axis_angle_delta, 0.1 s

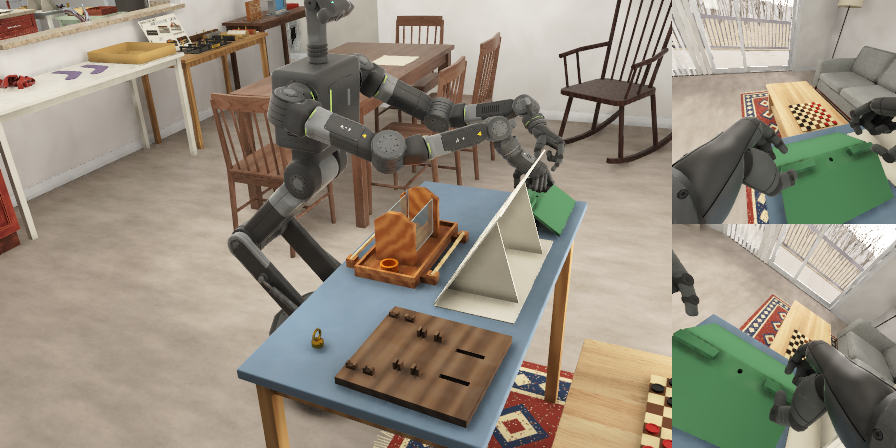R 690 2 102, 0 10 -99, 100 -1 0, 15, tips 17 25 107, 17 68 108, 7 43 74, -10 40 66, -21 39 59. L 692 177 117, -1 -64 -77, -100 1 0, 15, tips 15 -26 124, 15 -68 125, 6 -43 74, -10 -40 66, -22 -39 60. Base. Camera 1033 -1690 860, -46 77 -44, 88 48 -8

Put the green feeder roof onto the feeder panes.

right position: 0.0 0.0 0.0; gripper: 1.5; thumb: 0.0 0.0 0.0; index: 0.0 0.0 0.0; middle: 0.0 0.0 0.0; ring: 0.0 0.0 -0.1; little: 0.1 0.0 0.0
left position: 0.0 -0.1 -0.2; rotation: 0.37 0.03 0.93 0.1; thumb: 0.0 0.0 0.0; index: 0.0 0.0 0.0; middle: 0.0 0.0 -0.1; ring: 0.0 0.0 0.0; little: 0.0 0.0 0.0
base: 0.0 0.0 0.0
